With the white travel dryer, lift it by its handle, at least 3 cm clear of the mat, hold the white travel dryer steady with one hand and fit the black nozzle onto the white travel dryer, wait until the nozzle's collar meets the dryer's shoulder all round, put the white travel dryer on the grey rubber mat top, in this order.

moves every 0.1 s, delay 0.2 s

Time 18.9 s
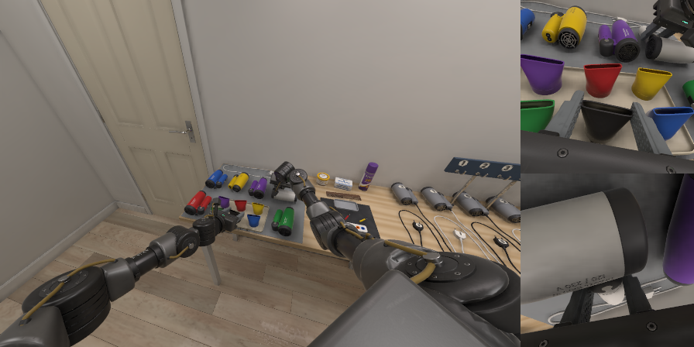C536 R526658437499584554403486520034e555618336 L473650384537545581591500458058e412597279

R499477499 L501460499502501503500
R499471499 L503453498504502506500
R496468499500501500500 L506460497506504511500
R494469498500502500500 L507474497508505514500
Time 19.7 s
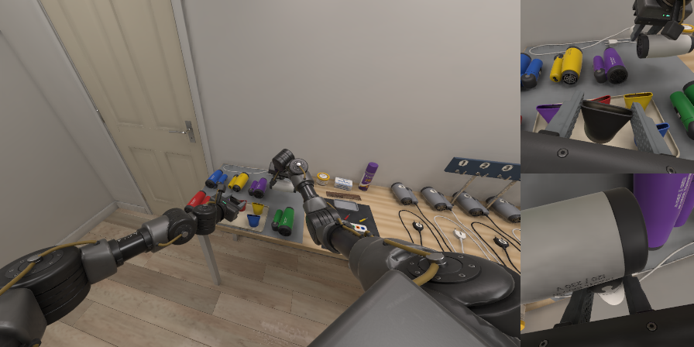C536 R523639436501584554404485525034e550615339 L476628383534541584583529452058e406582283

R479478495502508500500 L509487496510506516500
R479478495501508501500 L509488496510506516500e503482505
R479479495501508501500 L509488496510507516500e505482506
R479478496502508501500 L509487496510507516500e506482506
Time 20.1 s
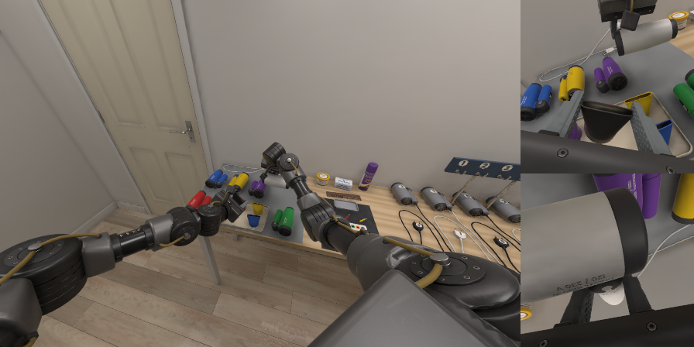C536 R515630434507582556408484535034e546612341 L480623381533537587570553451058e407576285

R479479495502509500500 L509487496510506515500
R479478495502509500500 L509487496510506515500
R478478495502508500500 L509487496511506516500
R478479495501508501500 L508487496511506516500
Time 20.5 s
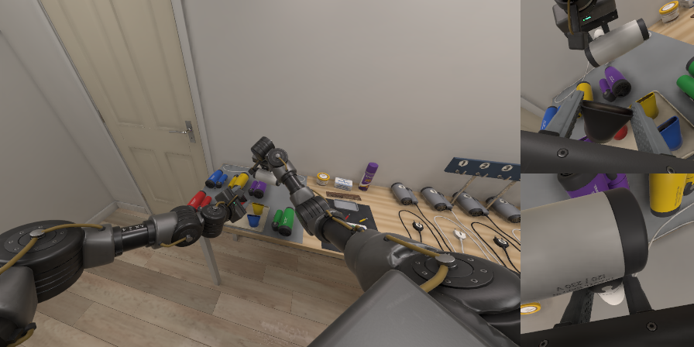C536 R506622433513581558413482545034e542607344 L484619380533532589552572454058e410569287

R478479494501508501500 L509488496510506516500
R479478494502508501500 L509487496510506516500
R479478494502508500500 L510487496510507516500
R479479495502508500500 L510488496510507516500
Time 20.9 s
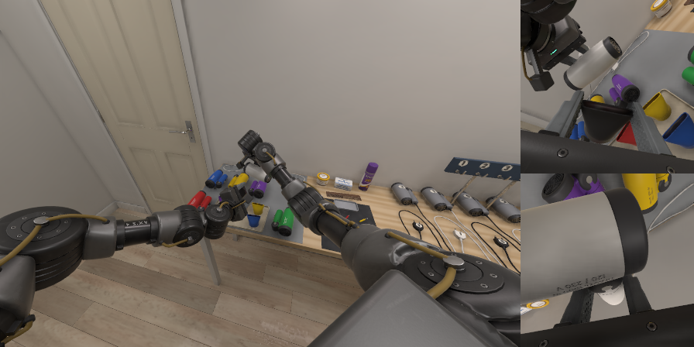C536 R498614431519579558419480554034e536600347 L487614379534527590530588463058e413562289

R478478495502508501500 L509487496510506516500
R479478495502509501500 L509488495510506516500
R479478494502509501500 L510487495510506516500
R479478494502508501500 L510487496510506516500
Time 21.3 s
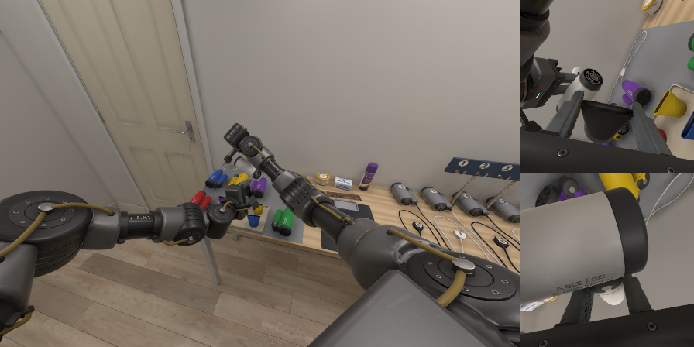C536 R489606429525578558426477563034e529592349 L491609377537522590506596474058e417555290

R480480495501507501500 L510487496510506515500
R483483495501507501500 L508488497510506515500
R486486496501505500500 L502488504509506514500
R490489497501504500500 L495489512507504511500
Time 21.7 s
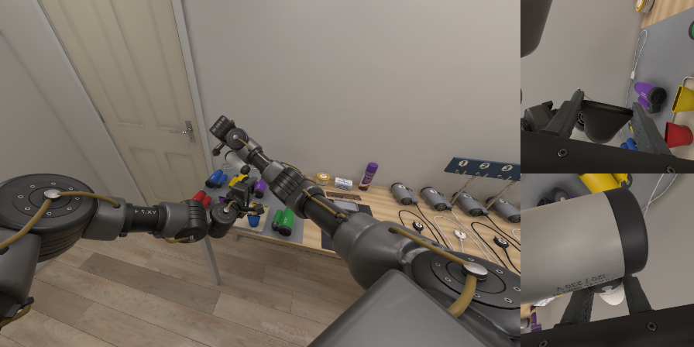C536 R481598427531577556433475570034e520583349 L495604376540518590483598488058e422548291

L490492517504503506500
R498497499 L489495517
R500499499 L492497511
hold
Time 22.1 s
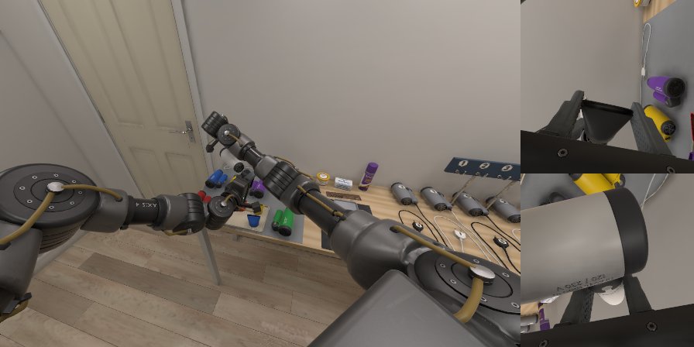C536 R479596427533576556436475572034e517580349 L492601382542516589473596495058e423546291

hold
hold
hold
L497499502
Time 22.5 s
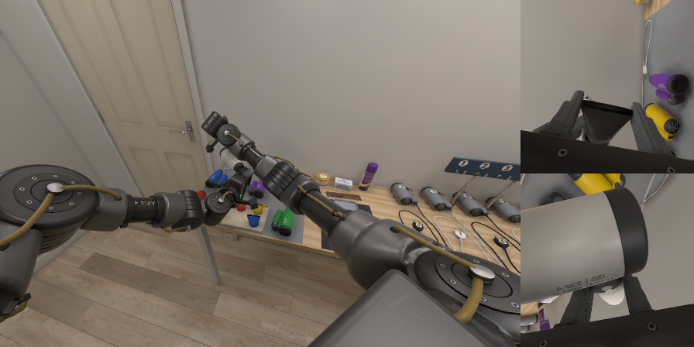C536 R479596427533576556436475572034e517580349 L491600383542516589473596495058e423546291

L495498505
L494497507
L495497507e497505500
L496498505e493506499
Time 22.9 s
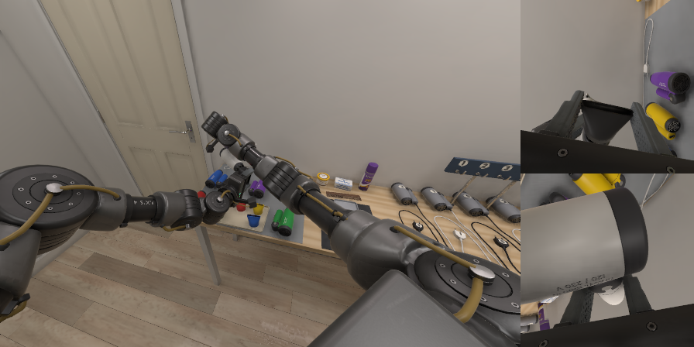C536 R479596427533576556436475572034e517580349 L490600384542516589473596495058e422546291

L495499505e492508499
L496499504
L497499503
L498498504
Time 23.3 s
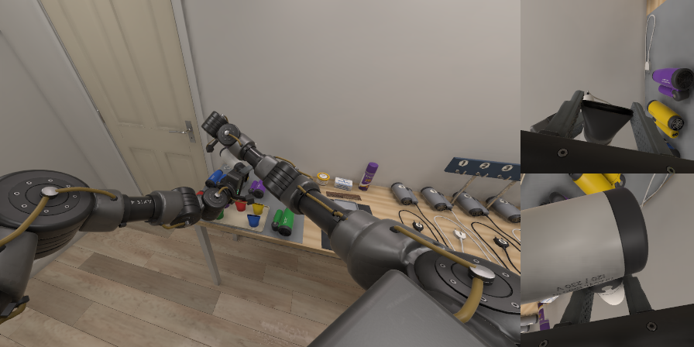C536 R479596427533576556436475572034e517580349 L488600387542517589473596495058e420549290

R501499498499499500500 L498498504
L498499504
R500499497499498500500 L497499504500499501500
L496498504
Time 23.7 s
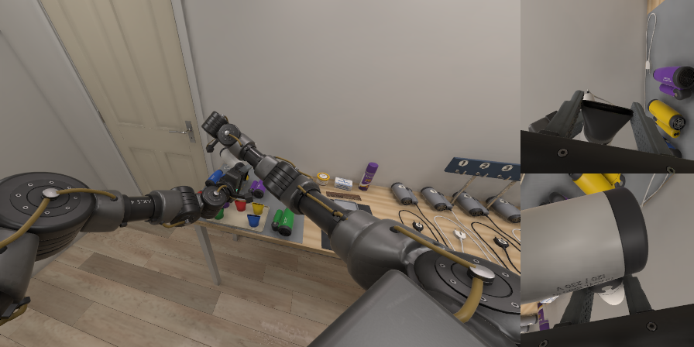C536 R479596427533576556435475572034e517580349 L487599388543516589473596495058e420549291

R501498497499498499500 L496498504
hold
L496498503501499500500
hold
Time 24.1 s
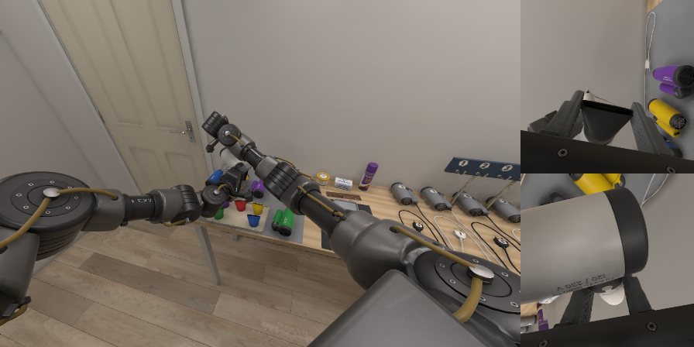C536 R479596427532576557435474572034e518580349 L487599389542517589472596495058e421549291

hold
L495498505
R501499497499497499500 L494498506
L494498507
R501500496498496499500 L493498507
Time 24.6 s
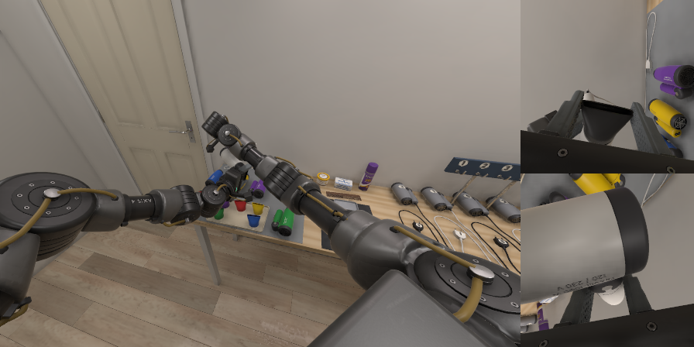C536 R479596427532576557435474571034e518580349 L487599389543517589472596495058e421549291

L492497508
hold
L492497507
hold
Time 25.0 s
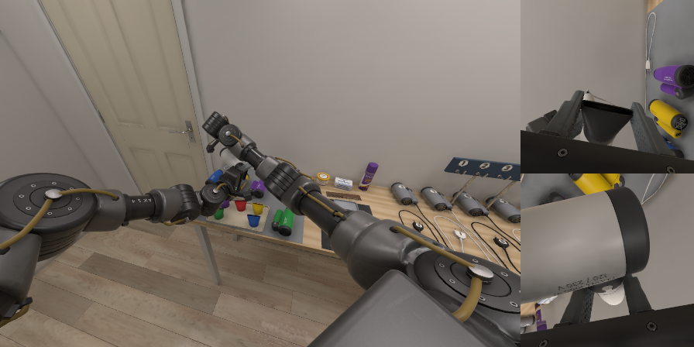C536 R479596427531576557434474571034e518581349 L487599390544517588472596495058e421549291

hold
hold
L493497506501497500500
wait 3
R501499495499497498500
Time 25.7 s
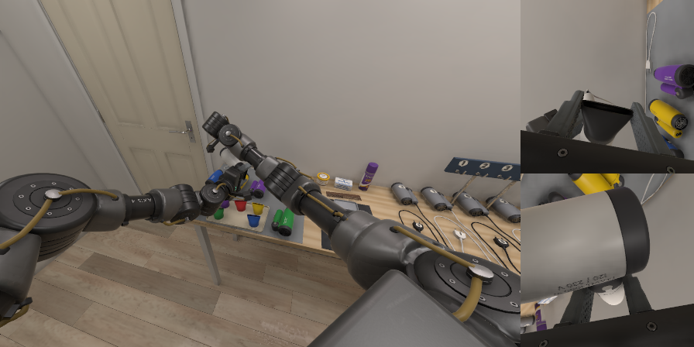C536 R479596427531576557434474571034e518581349 L486599390543517589472596495058e421549291

hold
R501500496
R501500496498497499500 L493497506501498501500
hold
hold
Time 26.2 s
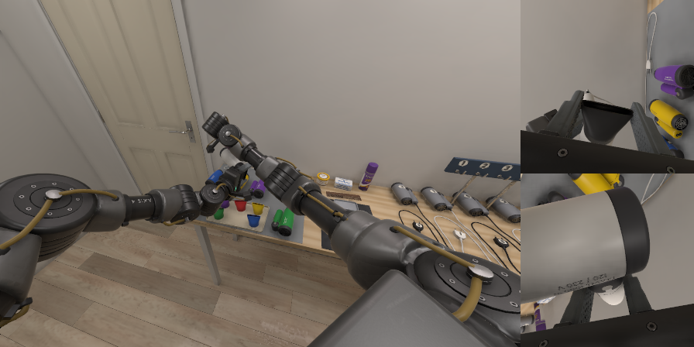C536 R479596427531575558434474570034e518581349 L486599390544517588472596495058e420550291

R502500496498498499500 L494497505
R501500497499499499500 L494498504501498500500
R501500497499499499500
R500500498499499499500 L495498503501498500527
hold
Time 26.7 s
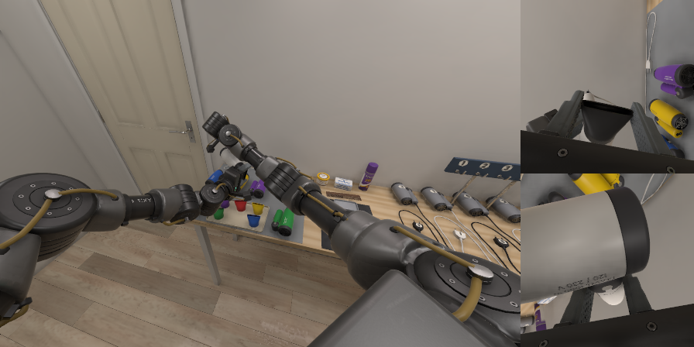C536 R479596427532576557434474571034e518581349 L486599390544517588472596496058e420550291

R500499498499499500500 L497497502
R500498499500500500500 L500499500500500500500
L501499497
R499498499500501500500 L500499491
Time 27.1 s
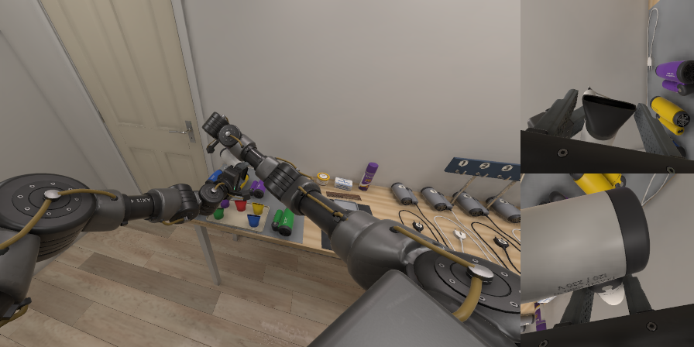C536 R479596427532576557434475570034e518581349 L485599391542516589472596496085e420549291

L500499483
L500498476
L499498473
L500499476
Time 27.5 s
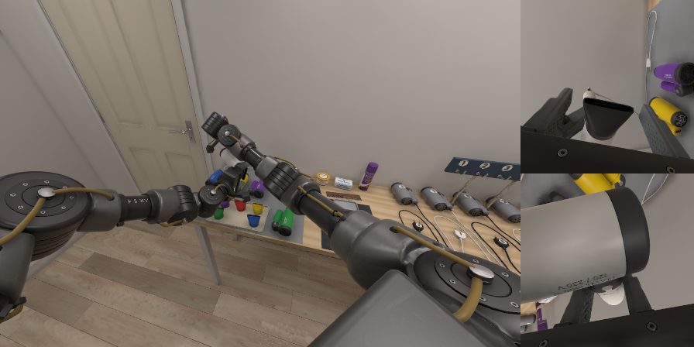C536 R479596427533576557434475571034e518580349 L485599386543516589472596496085e418547290

L500499482
L500499490
hold
hold
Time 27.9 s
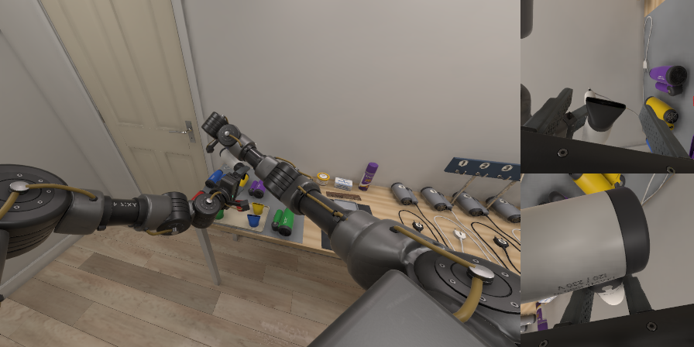C536 R479596427532575557434475571034e518580349 L485598378542516589472596496085e414544289

hold
R508506501499497500500 L500500487
R517515503498493500500 L499501474
R528527505497489500500 L499501465
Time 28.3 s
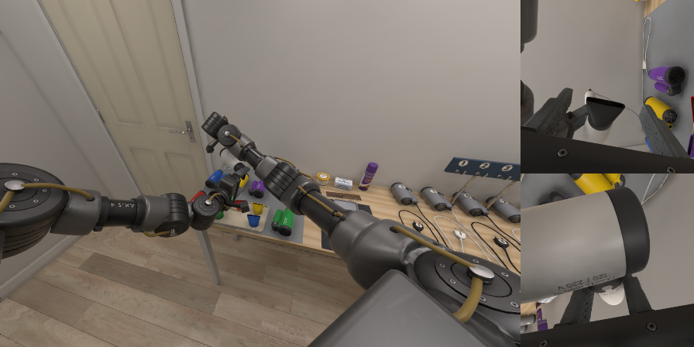C536 R480597427532576557433475570034e519581349 L485598376543516589472596496085e414543288

R535533506496486500500 L500500463e500484497
R539538507495484499500 L501500467e510479499
R539538507495484499500 L500500475e514481500
R539538506496484499500 L500500486
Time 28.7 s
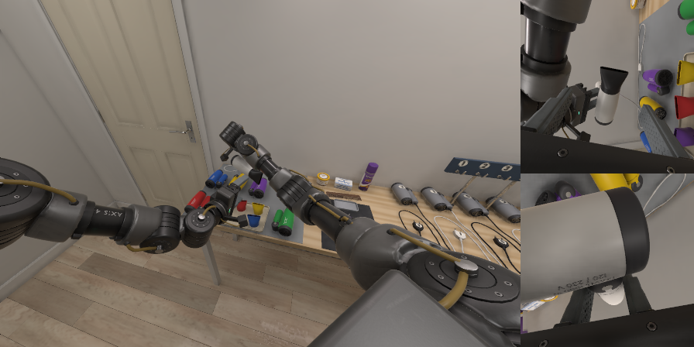C536 R492610430522578558421478558034e532596348 L485599362542516589472596496085e413538287

R538538506496485499500 L499500495
R538539506495485499500
R538538507495485499500e522521489
R538539506496484499500
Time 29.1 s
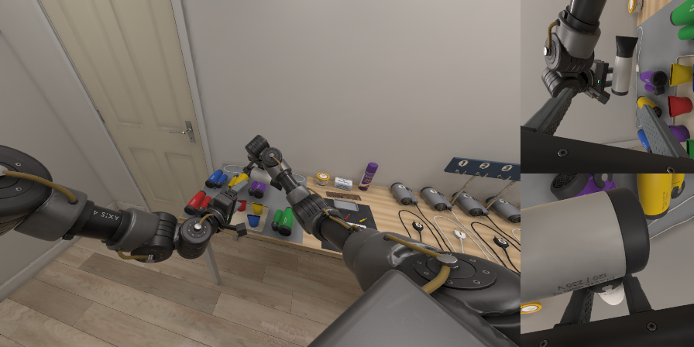C536 R507625432510581557410483541034e543610342 L484599359542516589472596496085e415535287

R536540505496485499500
R528543504496489499500
R519544502497492499500
R509541500
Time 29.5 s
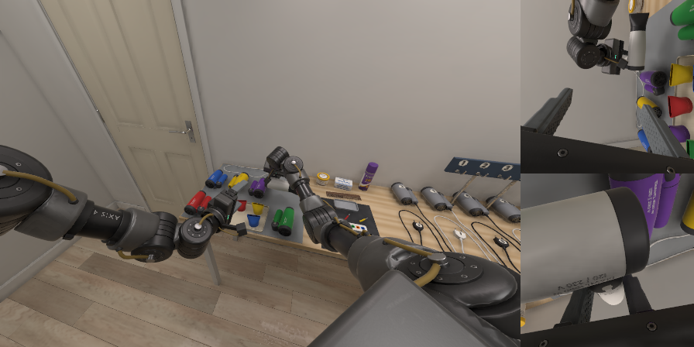C536 R521642435500584554404485523034e551616339 L484599359543516589472596496085e414535287

R503532499
R500522499
R499514499
R499506499
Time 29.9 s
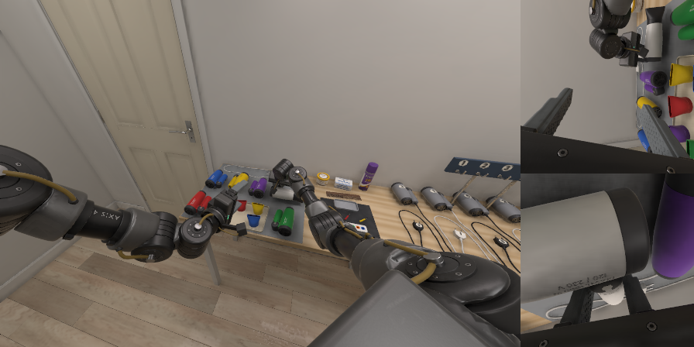C536 R524656435499585553403486520034e554618336 L484599359543516589472596496085e415535287

hold
R500500499
hold
hold
R500501500500499500524
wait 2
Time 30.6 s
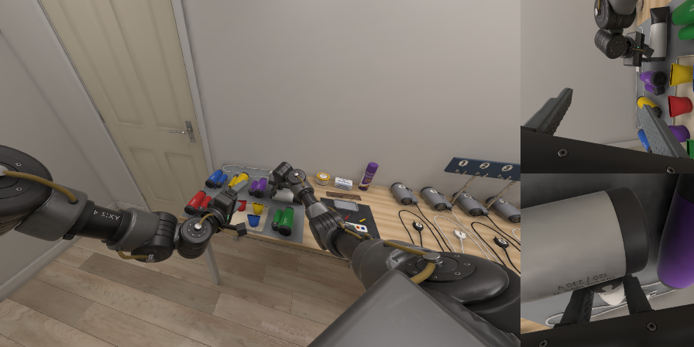C536 R524658436499585553403486520034e555619336 L484599359543516589472596496085e415535287

R500500500500500500500
hold
hold
R499494496
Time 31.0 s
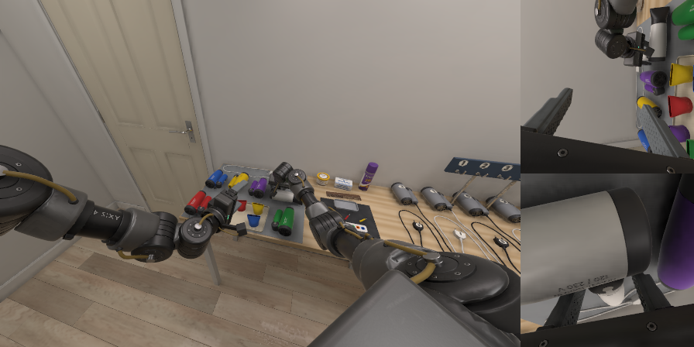C536 R524658436498585553403486519058e555619336 L484599359543516589472596496085e415535287

R499486491
R500473485
R500459482
R501452482
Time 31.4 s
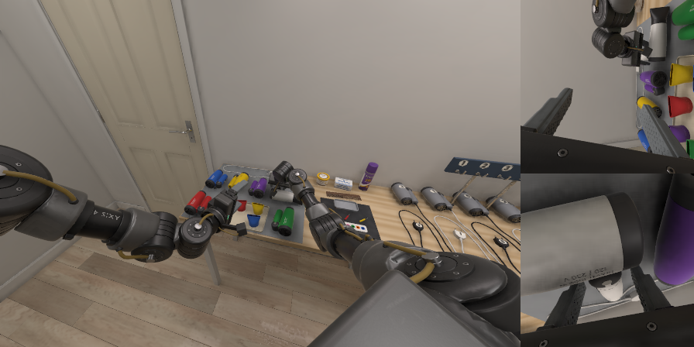C536 R524653432498585553403486519058e554621334 L484599359543516589472596496085e415535287

R501454485
R501462490
R501470494
R500480497
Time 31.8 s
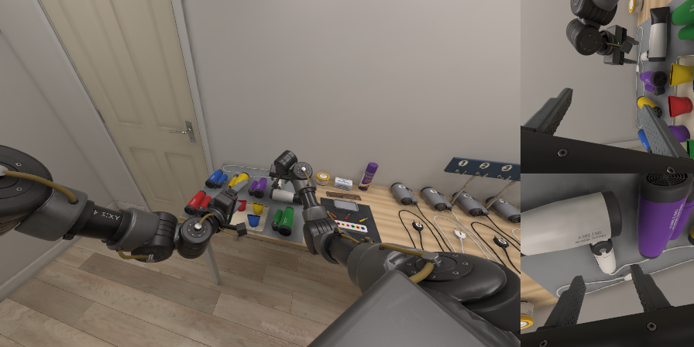C536 R524635426498585553403486519058e547622333 L485599359543516589472596496085e415535287

R500490498
hold
hold
hold
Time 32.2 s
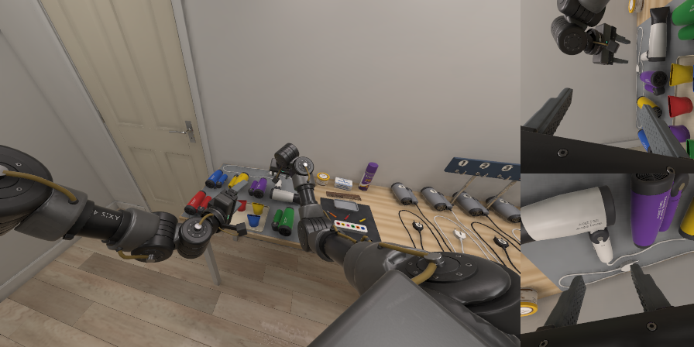C536 R524630425498585553403486519058e544621334 L485599359543516589472596496085e415535287

hold
hold
hold
hold
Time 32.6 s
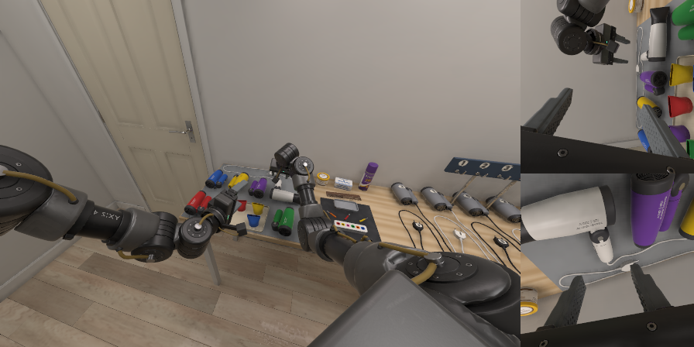C536 R524630425498585553403486519058e544621334 L485599359543516589472596496085e415535287

hold
hold
hold
hold
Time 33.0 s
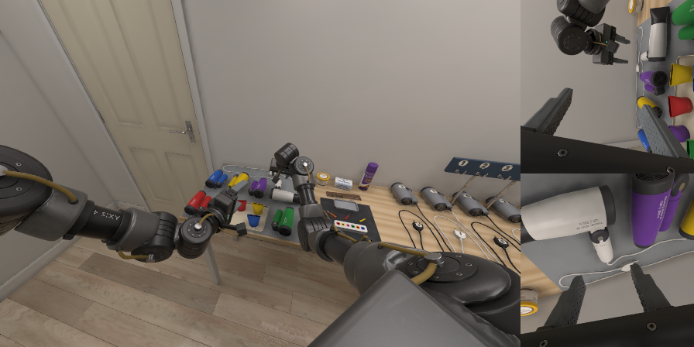C536 R524630425498585553403486519058e544620334 L484599359543516589472596496085e415535287

hold
hold
hold
hold
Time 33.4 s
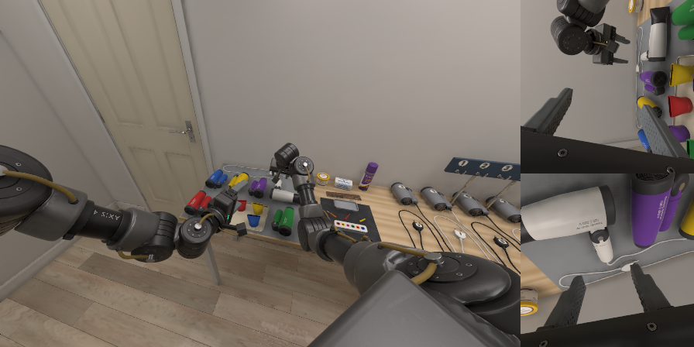C536 R524630425498585553403486519058e544620334 L484599359543516589472596496085e415535287

hold
hold
hold
hold
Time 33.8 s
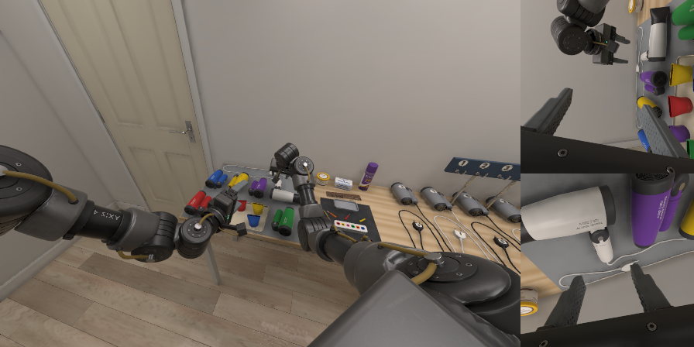C536 R524630425498585553403486519058e544620334 L485599359543516589472596496085e415535287

done
